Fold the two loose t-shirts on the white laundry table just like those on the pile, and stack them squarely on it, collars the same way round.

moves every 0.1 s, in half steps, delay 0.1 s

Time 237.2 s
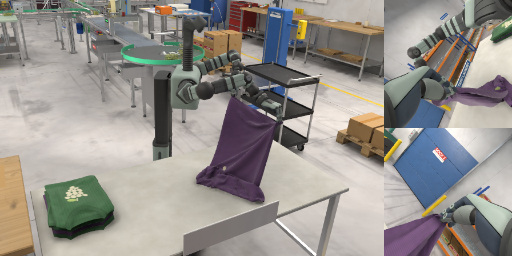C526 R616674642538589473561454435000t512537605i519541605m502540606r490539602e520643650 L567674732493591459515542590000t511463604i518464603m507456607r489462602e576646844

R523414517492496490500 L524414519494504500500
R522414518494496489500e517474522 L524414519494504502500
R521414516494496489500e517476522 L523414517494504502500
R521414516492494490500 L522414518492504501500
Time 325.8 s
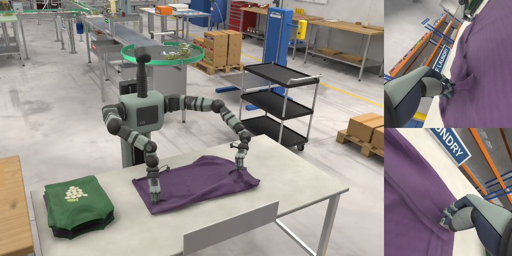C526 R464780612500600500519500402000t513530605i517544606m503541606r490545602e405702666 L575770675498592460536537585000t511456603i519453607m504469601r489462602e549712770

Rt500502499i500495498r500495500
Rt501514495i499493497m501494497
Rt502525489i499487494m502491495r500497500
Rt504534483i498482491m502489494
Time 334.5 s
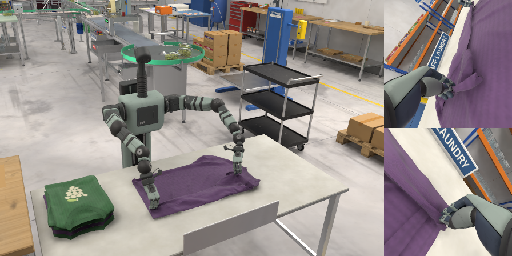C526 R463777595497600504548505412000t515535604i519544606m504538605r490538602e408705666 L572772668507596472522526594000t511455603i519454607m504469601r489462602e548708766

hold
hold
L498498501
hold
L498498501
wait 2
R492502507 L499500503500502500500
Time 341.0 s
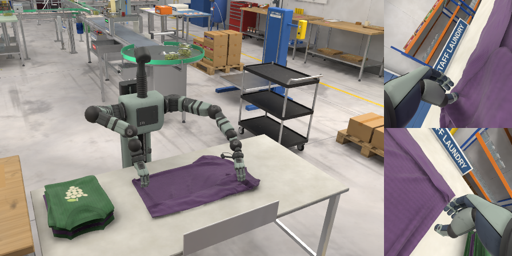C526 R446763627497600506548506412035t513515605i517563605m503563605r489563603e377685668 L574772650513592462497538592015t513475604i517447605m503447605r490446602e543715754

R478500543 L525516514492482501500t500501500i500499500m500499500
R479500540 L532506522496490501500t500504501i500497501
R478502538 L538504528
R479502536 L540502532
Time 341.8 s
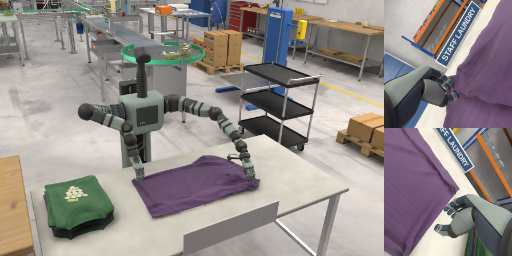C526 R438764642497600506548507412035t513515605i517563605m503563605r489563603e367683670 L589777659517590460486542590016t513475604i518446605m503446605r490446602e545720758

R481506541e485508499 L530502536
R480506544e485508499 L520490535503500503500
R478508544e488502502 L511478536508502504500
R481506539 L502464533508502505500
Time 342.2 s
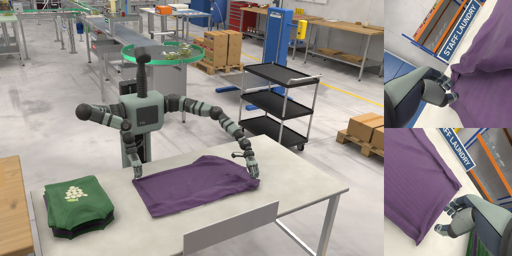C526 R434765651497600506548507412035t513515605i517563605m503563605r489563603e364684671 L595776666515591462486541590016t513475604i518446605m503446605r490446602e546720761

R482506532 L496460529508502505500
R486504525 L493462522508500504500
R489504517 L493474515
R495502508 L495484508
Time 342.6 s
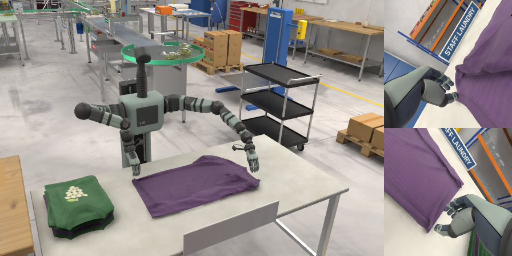C526 R431766657497600506548507412035t513515605i517563605m503563605r489563603e362683672 L595769672513593467486535593016t513475604i518446605m503446605r490446602e548713767

L497494503
hold
hold
hold
hold
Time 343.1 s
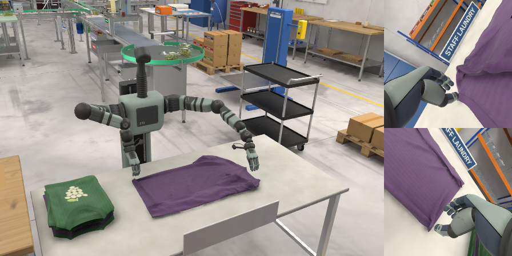C526 R431767657497600506548507412035t513515605i517563605m503563605r489563603e362683672 L595768672513594467485535593016t513475604i518446605m503446605r490446602e548712768

Rt500504500i500497500m500497500r500496500 L485490512503500501500t500504500i500496500m500496500r500496500
R497500503t500505499i500499500m500499500 L471482524505498502500t500508500i500493500m500492500r500492500
R498500505t501514497i500493499m500497499 L453474539510496503500t500510500i500491500m500491500r500491500e510478554
R498500505t500502500i500498500m500498500 L439470548512494504500r500493500e508476561
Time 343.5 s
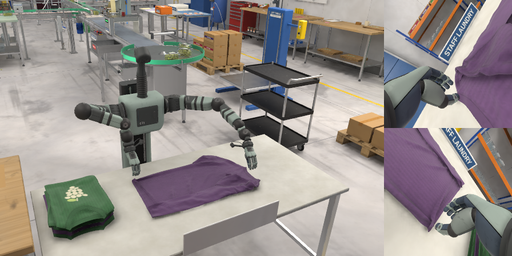C526 R430767658497600506548507412030t513519604i517561605m503561605r489560603e362683672 L591766676512595470484532593026t513480604i518442605m503441605r490441602e549709772

R498500505497500499500t500505500i500497500m500498500 L435470554513494506500
R498502505t501512497i500493498m500495499 L433476555513494506500
R497502503t500497501i500500501m500499501 L431482556513494506500
R497502503i500502501m500500501 L431486556513494506500
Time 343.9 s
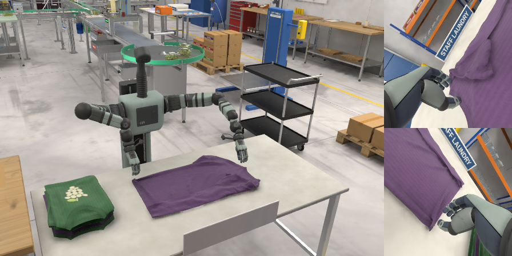C526 R430767658497600505548506412014t514529603i517555604m503558604r489559603e363683671 L578761687510597479479523595036t513485604i518437605m503437605r490436602e550704785

R498502505499500498500t499490502 L431490556513494506500
R498502505 L431494556513496506500
R500502504 L432498558513496506500
R499502503 L432502558513496506500
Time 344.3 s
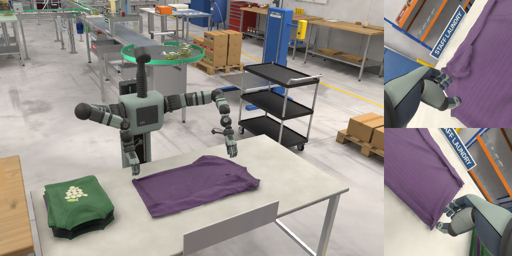C526 R430768659498600505548505412026t513520605i517558606m503558606r489559603e363683671 L563760699506599488474513596036t513485604i518437605m503437605r490436602e550703796

R499502503497500499500 L431506556513496506500
R497504503 L431508556513496506500
R498504505 L434512557511496507500
R500504504 L434516557511496507500
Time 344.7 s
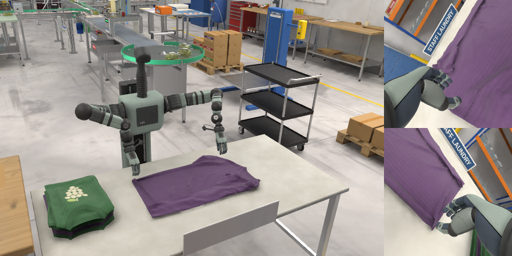C526 R430769660498600504548504412026t513520604i517558606m503558606r489559603e363683671 L549761711503600497471504596036t513485604i518437605m503437605r490436602e549704803

L434518557510496505500
R499502503 L437518554510498505500
R499502503497500499500 L449518545510498505500
R499502503 L463514531508498504500
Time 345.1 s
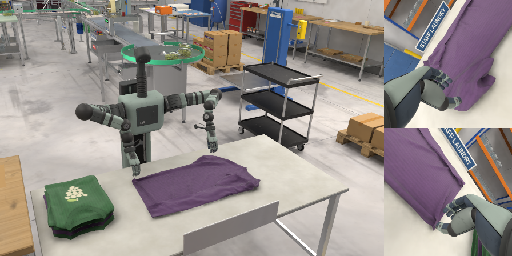C526 R431769660498600504548504412026t513520604i517558606m503558606r489559603e364684671 L536766723499600504469496595036t513485604i518437605m503437605r490436602e548706808

R499502503 L478508517
hold
hold
hold
hold
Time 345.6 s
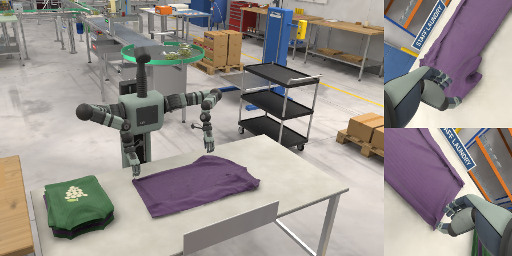C526 R431770660499600503548503412026t513520604i517558606m503558606r489559603e365684670 L533767726498600506468493594036t513485604i518437605m503437605r490436602e548706808

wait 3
R498500501 L493502498t500496500i500504500m500503500r500503500
R499502503 L484506497t500495500i500505500m500505500r500505500
R499506503 L473512495500498500500
R500508504 L466516494498496501500t500498500m500501500r500503500
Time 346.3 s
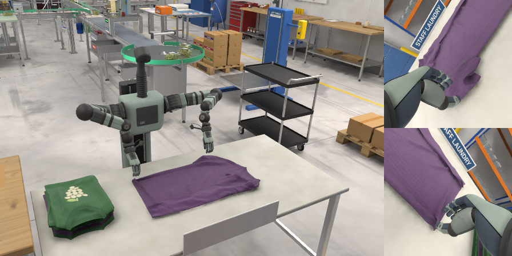C526 R431770660499600503548503412026t513520604i517558606m503558606r489559603e365684670 L531768725498600506468493594029t513482604i518440605m503440605r490439602e548706807

R500510504 L464518494497496499500t501490498i500506498m500502499e507494467
R500514506497500499500 L466520494t500499500i500501500m500501500r500501500
R501518504 L472524493497496499500t500496500i500503500m500502500
R501524504497500497500 L476528494495494498500t500492498i500505499m500504499
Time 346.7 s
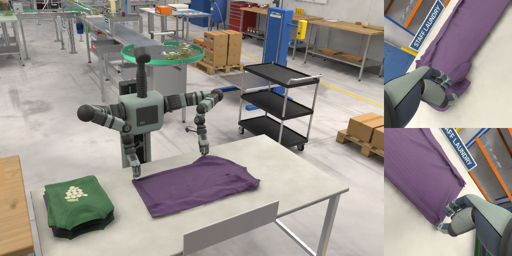C526 R431773661499600502548502412026t513520604i517558606m503558606r489559603e366685669 L524773724498600505466495594021t513477603i518444605m503442605r490441602e549704800

R501530504 L483532496493494498500t499502500i500498500m500500501
R501534504497498499500 L490534497495496498500t499504501m500499501
R501530502 L496528500495496498500i500495501
R501522502 L496520501m500499500
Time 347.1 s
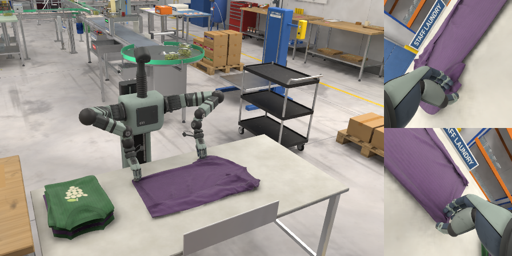C526 R432780661500600500548500412026t513520604i517558606m503558606r489559603e369689667 L521780722499600501462499592022t512477604i518443605m503443605r490441602e550705795

R499510503 L499512503497500499500
R499502503
Lm500499500
hold
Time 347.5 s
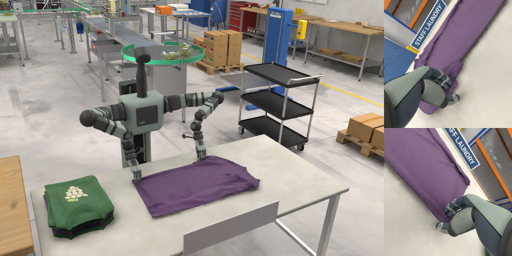C526 R432782662500600500549500413026t513520604i517558606m503559606r489559603e370691666 L521781722500600499461501592024t512479605i518442605m503443605r490441602e550707795

Lm500499500
Rm500500499 Lm500498501
R500500500
Li500499501
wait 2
R499502503t500504500i500496500m500498501r500495500 Lt501496500i500503500m500502501r500503500
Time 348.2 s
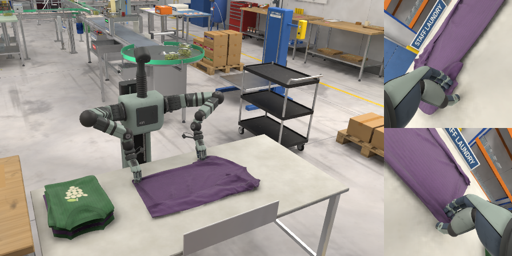C526 R432782661500600500548500413026t513520604i517558606m503558605r489559603e370691666 L521781722500600499461501592025t512479605i518443606m503442605r490441602e550707795

Rt500505500i500494500m500496501r500494500 Lt501494500i500506500m500504501r500505500
R500502500t500505500i500494500r500494500 Li500507500m500505500
Rt500504500i500494500m500495500r500494500 Lt500495500i500507500m500505500r500505500
Rt500504500i500494500m500495500r500494500 L498502501t500496500i500507499m500505500r500505500
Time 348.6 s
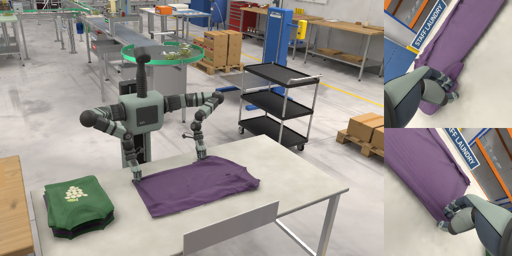C526 R432782661500600500548500412017t513525604i517553606m503554605r489553603e370691666 L521781722500600499461501592014t513474605i518448606m503447605r490446602e550707795

R498502501t500504500i500493499m500495500r500494499 Lt500496500i500507499m500505500r500505500
Rt500504500i500493499m500495500r500494499 Lt500495500i500506500m500505500r500505500
R498502501t500505500i500493500m500496500r500494500 L501502502t500495500i500505500m500504500r500505500
R498502501t500505500m500496500r500495500 Lt500495500i500506499m500504501r500505500
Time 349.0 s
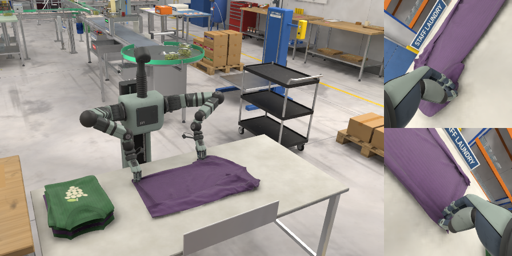C526 R432782661500600500548500412006t513529605i518546605m503548605r489546602e370691666 L521782722500600499461501592003t513469605i518455606m503453605r490452602e550707795

Rt500505500i500494499m500496500r500495500 L500502500t500495500i500506498m500504500r500505500
R498502501t500505500i500494498m500496500r500495500 Lt500494499m500504500r500505500
Rt500507499m500496500 Lt500492499m500505500r500505500
R499502503t500504499m500495500 Lt500495499i499500500r500505500
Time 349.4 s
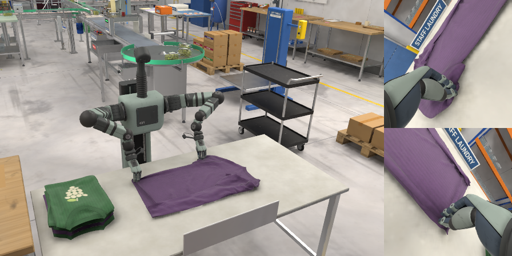C526 R432782660500600500548500413000t513531606i518543606m503544605r489540603e370691666 L521782722500600499461501592000t512468606i518458605m503458605r490458602e550707795

Rt500503499i499499500m500495500 Li499501500m500501501
Rt500505499m500498500 Lt502483494i499508497m500502498
Rt501517494i499493497m501497498 Lt503473488i498515494m501505497
Rt503528488i499486494m501494496 Lt505466482i498519490m501507495
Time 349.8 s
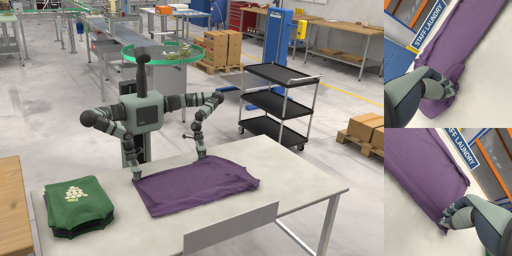C526 R432782660500600500548500412000t512531606i517543606m503542606r489538602e370691666 L521782722500600499461501592000t512464605i518457606m503460605r489461603e550707794

Rt505535482i498481491m501492495 Li497518491m501508496
Lt505474486
Rt505534482i500480490 Lt505475486
L499500503
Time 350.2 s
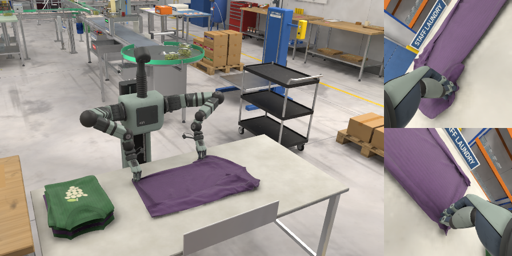C526 R432782661500600500548500412000t512534605i518543606m504542605r489538602e370691666 L521782722500600499461501592000t511456603i518461605m503461604r490462602e550707794

Lt505475486
Li497517491
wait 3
L497496503501504504500
L496488508505508509500
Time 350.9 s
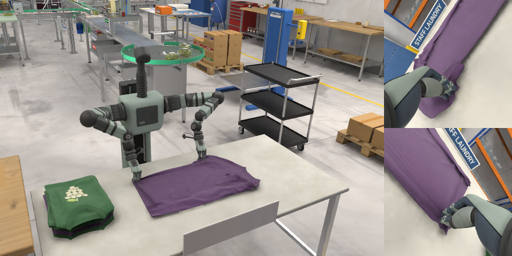C526 R432782661500600500548500413000t512534605i518543606m504542605r489538602e370691666 L521782722500600500462500592000t511455602i518461605m503461604r490462602e550707795

L499482513507512512500
L498476518507516514500
L496476523508518516500t506475486m502509496
L496478525509518518500
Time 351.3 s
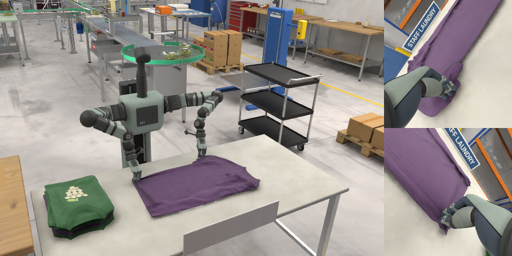C526 R432782661500600500548500413000t512534605i518543606m504542605r489538602e370691666 L521778725491599505471492595000t511454602i518461605m503461605r490462602e549708802

L499482526508520516500i497518490m502509495
L502486529508520516500t506475485
L504486533510520515500t501506502i499500500m501498500r500499500
L504486535509520514500t501509502i499498500m500496500r500496500
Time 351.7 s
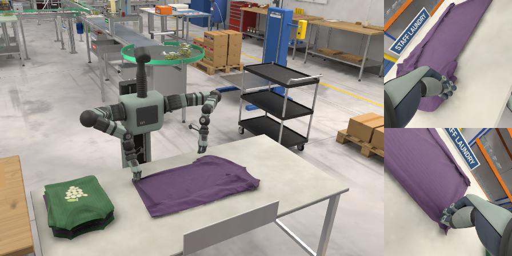C526 R432782661500600500548500413000t512534605i518543606m504542605r489538602e370691666 L521775731480597514487484598000t511454602i518460605m503462605r490462602e547710811

L502490529508516510500
L501494521505512507500i499501500
L500496513504506505500t501497497i500506498m500501499
Lt501501499i501503499m500501500
